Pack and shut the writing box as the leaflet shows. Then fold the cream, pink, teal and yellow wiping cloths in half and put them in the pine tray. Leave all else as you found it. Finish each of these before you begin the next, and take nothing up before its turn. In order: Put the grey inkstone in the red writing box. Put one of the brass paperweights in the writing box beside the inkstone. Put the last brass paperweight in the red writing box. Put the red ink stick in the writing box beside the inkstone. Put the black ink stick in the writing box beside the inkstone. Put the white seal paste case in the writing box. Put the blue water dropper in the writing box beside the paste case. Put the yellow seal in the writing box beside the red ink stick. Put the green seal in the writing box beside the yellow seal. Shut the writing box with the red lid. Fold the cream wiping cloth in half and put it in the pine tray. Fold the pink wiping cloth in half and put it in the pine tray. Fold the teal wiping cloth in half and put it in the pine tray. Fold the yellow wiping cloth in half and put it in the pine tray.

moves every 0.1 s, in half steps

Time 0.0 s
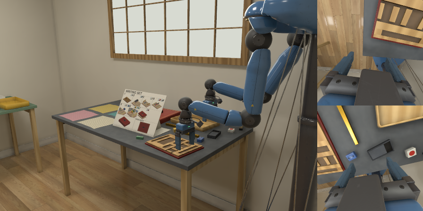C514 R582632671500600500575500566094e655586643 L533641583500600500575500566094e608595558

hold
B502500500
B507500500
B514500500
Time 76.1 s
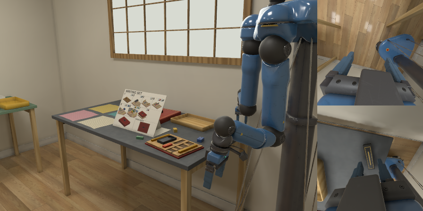C514 R647657710500600499593499463044e630603633 L550635483488599510559499580094e620603520

R500530502
R500522500
R500512500
hold
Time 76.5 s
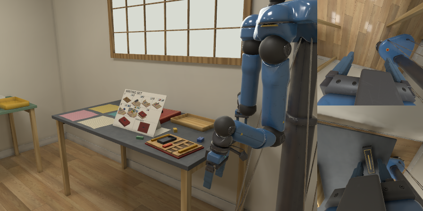C514 R647661711500600499593499463044e630603633 L550635483488599510559499580094e620603520

hold
R500498500500500500460
R500500500500500500460
R500500500500500500460
hold
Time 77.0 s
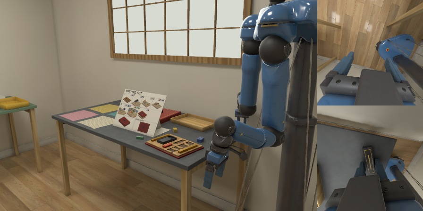C514 R647661711500600499593499463032e630603633 L550635483488599510559500580094e620603520

R500500500500500500469
hold
hold
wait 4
R500488500
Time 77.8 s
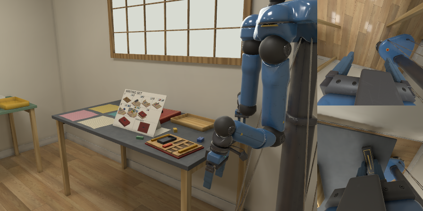C514 R647661711500600499593499463023e630603633 L550635483488599510559499580094e620603520

R500474500
R496454498
R486440494500502500500
R458450482500506500500
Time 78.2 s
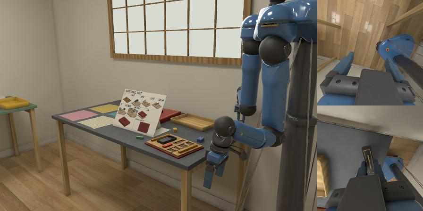C514 R645650710501600500593499462023e630603633 L550635483488599510559500580094e620603520

R428470469500508502500
R412486463500510502500
R408496461500512500500
R408500461500510500500
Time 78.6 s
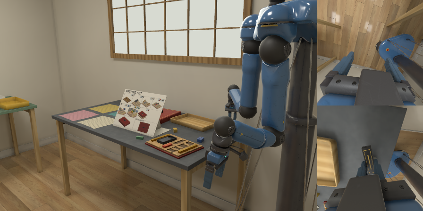C514 R625648702501600500589499455023e628604624 L550635483488599510559500581094e620603520

R410500463500510502500
R410500463500510502500
R408500461500510502500
R408498461500510502500
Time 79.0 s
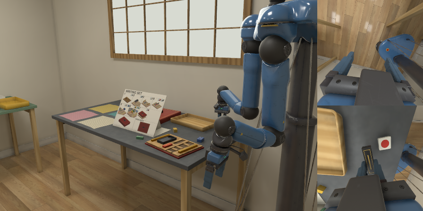C514 R605648693501600500586500449023e628604618 L550635483488599510559500580094e620603520

R408500461498512502500
R408500461498512502500
R410500459500510502500
R413500453500510502500
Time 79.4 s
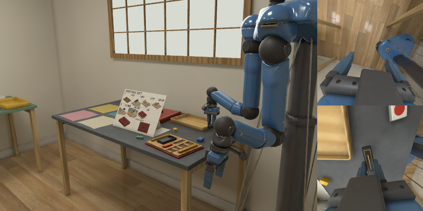C514 R586648684500600500581500442023e629604618 L550635483488599510559500580094e620603520

R415500447500510502500
R417500445500510502500
R419500443500510502500
R419500441498510502500
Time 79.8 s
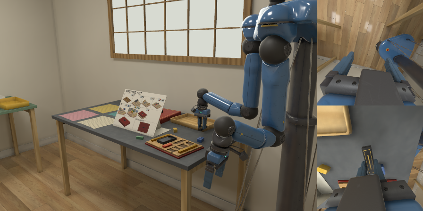C514 R568648671500600501577501436023e628604620 L550635483488599510559500580094e620603520

R417500441498510500500
R417500441498510500500
R419502441500510502500
R419500441500510502500
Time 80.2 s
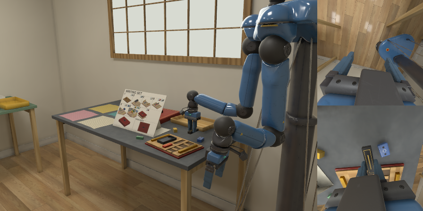C514 R550648658500600501571501430023e622604624 L550635483488599510559500580094e620603520

R417500441498510502500
R417500441498510502500
R421502445500508500500
R433516453500508500500
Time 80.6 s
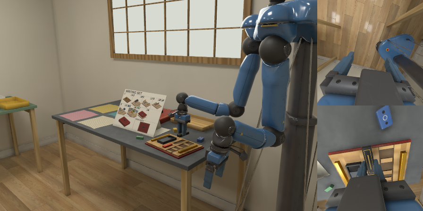C514 R533648646500600501567500425023e611602626 L550635483488599510559500581094e620603520

R452530467
R476530482498502502500
R494524494
R500514500
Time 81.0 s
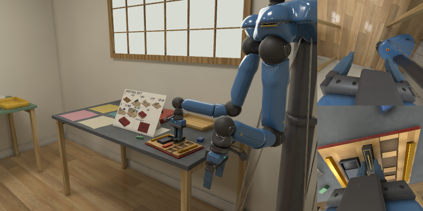C514 R528655642500600500565500424023e606601626 L550635483488599510559499580094e620603520

hold
hold
hold
hold
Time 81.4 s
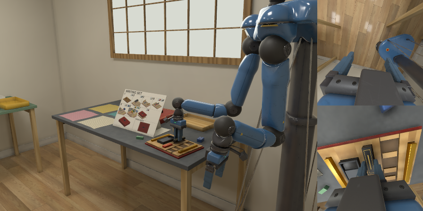C514 R528655642500600500565500424023e606601626 L550635483488599510559499580094e620603520

R502498500
hold
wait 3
R500502496
hold
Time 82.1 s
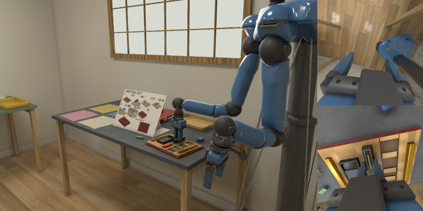C514 R528655642500600500565500424023e607601625 L550635483488599510559499580094e620603520

R500504498
R500506500
R500506500
R500504500
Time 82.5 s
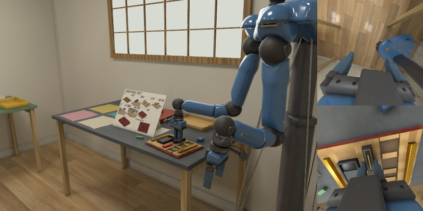C514 R528656642500600500565500424023e607601625 L550635483488599510559499580094e620603520

R500504500
R500506500
R500506500
R500506500
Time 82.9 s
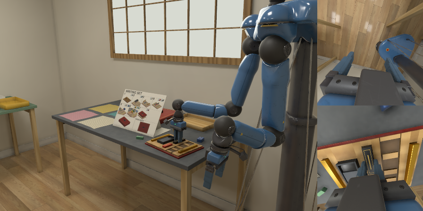C514 R528658642500600500565500424023e607601625 L550635483488599510559499580094e620603520

R500504500
R500504500
hold
R500500500
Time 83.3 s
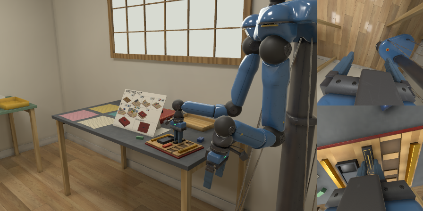C514 R528658642500600500565500424023e606601625 L550635483488599510559500580094e620603520

hold
hold
hold
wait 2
R500500500500500500510
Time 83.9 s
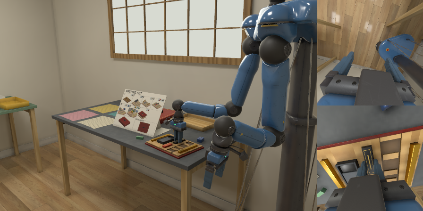C514 R528658642500600500565500424023e607601625 L550635483488599510559499580094e620603520

R500500500500500500508
hold
hold
hold
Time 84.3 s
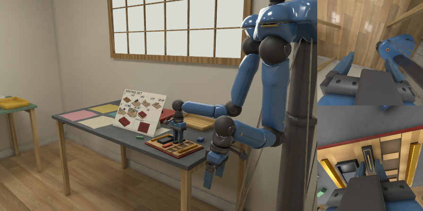C514 R528658642500600500565500424031e607601625 L550635483488599510559499580094e620603520

hold
R500490500
R502478500500500500529
R506462504
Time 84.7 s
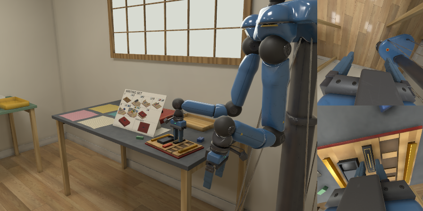C514 R528655642500600500565500424031e607601625 L550635483488599510559499580094e620603520

R516452510
R536464526500498500500
R558482541500494500500
R569492549500492500500
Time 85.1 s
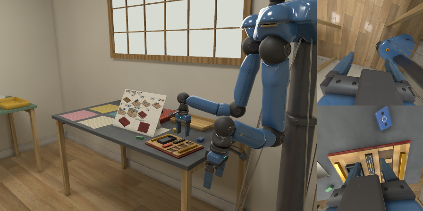C514 R538648649499600500567500426060e612603625 L550635483488599510559499580094e620603520

R571498549500494498500
R569500549502494498500
R569500549502494500500
R569500549500494500500
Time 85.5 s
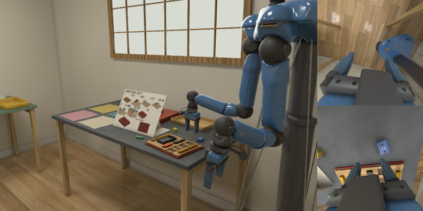C514 R553648660499600500571501429060e622604624 L550635483488599510559499580094e620603520

R569500549500494498500
R569500549502494498500
R569500549502494500500
R571500547500492500500
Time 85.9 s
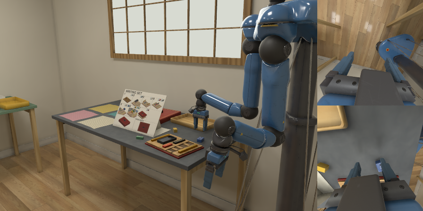C514 R567648669499600500574501432060e629604620 L550635483488599510559499580094e620603520

R571500547500492498500
R572502543502494498500
R574500537502494498500
R576498533500492498500
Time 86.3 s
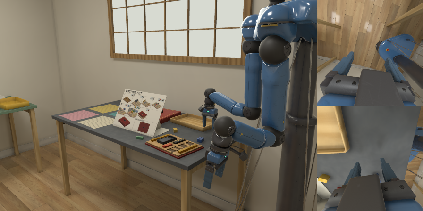C514 R585648679500600500578500437060e631604616 L550635483488599510559499580094e620603520

R578500531500492500500
R578500531502494500500
R578500531502494498500
R580500531500492498500
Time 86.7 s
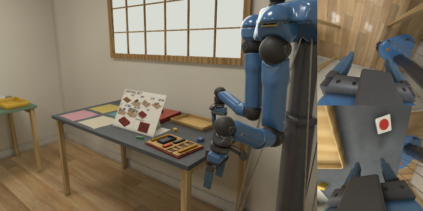C514 R600648685499600500581501441060e631604613 L550635483488599510559499580094e620603520

R580500531500492498500
R578500531500494498500
R576502531500494498500
R568506529502494498500
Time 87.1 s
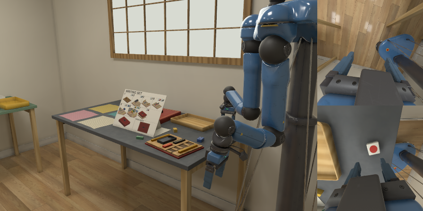C514 R618648692500600500584500445060e628604614 L550635483488599510559499580094e620603520

R556510523502494500500
R534516514
R512518506
R500510502500500498500
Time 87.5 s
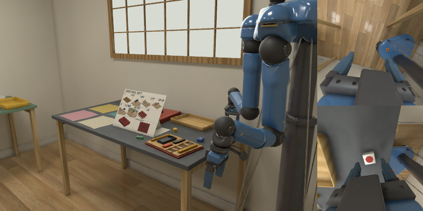C514 R626652695499600500585501448060e628604616 L550635483488599510559500580094e620603520

R498502500
hold
hold
hold
R500508502
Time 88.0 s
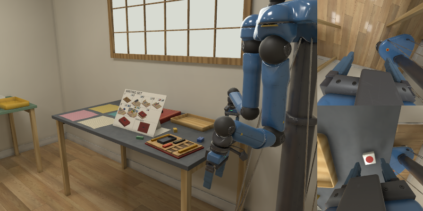C514 R625652695500600500585500448060e628604616 L550635483488599510559500580094e620603520

R500520502
R500530502
R500536502
R500532500
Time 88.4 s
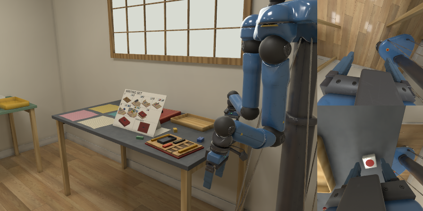C514 R625658696500600500585500448060e628604616 L550635483488599510559499580094e620603520

R500522500
R500510500
hold
R500500500
hold
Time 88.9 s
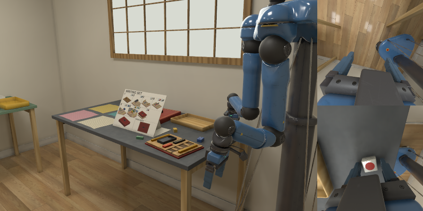C514 R625661696500600500585500448060e628604615 L550635483488599510559499580094e620603520

R500500500500498500460
R500500500500498500460
R500500500500500500460
hold
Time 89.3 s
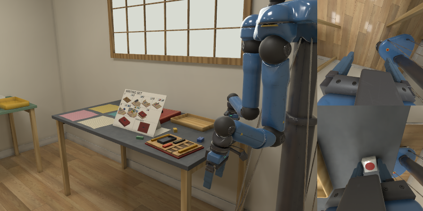C514 R625661696500600500586500448045e628604615 L550635483488599510559500580094e620603520

R500498500500500500460
R500498500500500500490
R500500500500500500490
R500500500500500500490
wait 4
R500488500
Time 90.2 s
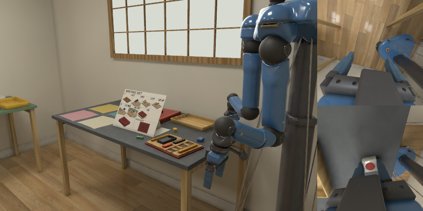C514 R625661696500600500585500448039e628604616 L550635483488599510559500580094e620603520

R500474500
R496454498
R486440494
R458452480498504500500
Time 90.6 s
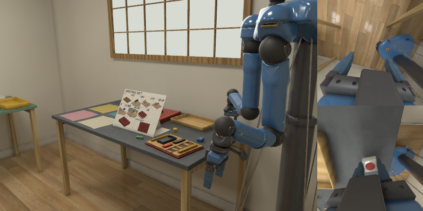C514 R624652695500600501585500448039e628604616 L550635483488599510559500580094e620603520

R428472467498508500500
R414486461500508500500
R410494461500508500500
R410500461498510502500
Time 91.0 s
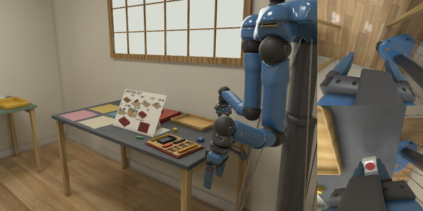C514 R606648687501600500582499443039e630604612 L550635483488599510559500581094e620603520

R410500461498510502500
R410500459500510502500
R410500459500508502500
R412500455500508502500
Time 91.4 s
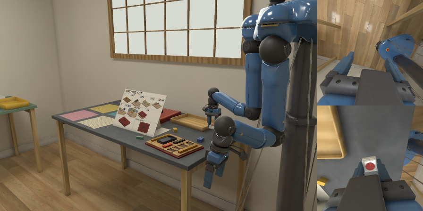C514 R587648678501600500578500438039e632604614 L550635483488599510559500580094e620603520

R415500447498508500500
R423500439498508500500
R427500433500508502500
R431502429500508502500
